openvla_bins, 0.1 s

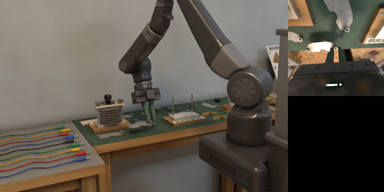R 27 93 1435, 20 98 -10, 89 -14 43, 14. Base. Camera 494, -3 -97 -25

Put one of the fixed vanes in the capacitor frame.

132 111 128 128 128 128 0 128 128 128
